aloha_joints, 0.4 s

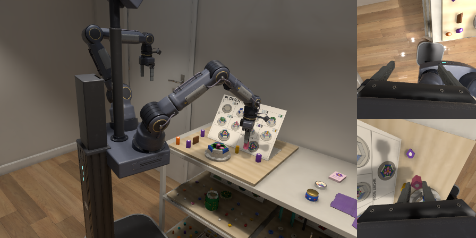R joints 5 50 -7 71 -17 57 58, 583 -297 139, 1 0 -100, -85 -53 -1, 28. L joints 19 -19 21 112 -14 86 2, 270 268 400, 0 0 -100, 0 -100 0, 110. Torso joints 581. Base. Camera -514 -1208 776, 53 76 -36, 83 -56 4
[0.328, -0.331, 0.363, 1.958, -0.237, 1.499, 0.033, 1.00, 0.082, 0.868, -0.123, 1.236, -0.300, 0.997, 1.009, 0.26, 0.581, 0.000, 0.000, 0.000]

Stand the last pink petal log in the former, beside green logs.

[0.329, -0.331, 0.364, 1.957, -0.237, 1.499, 0.034, 1.00, 0.111, 0.776, 0.025, 1.423, -0.450, 0.960, 0.543, 0.22, 0.581, 0.000, 0.000, 0.000]
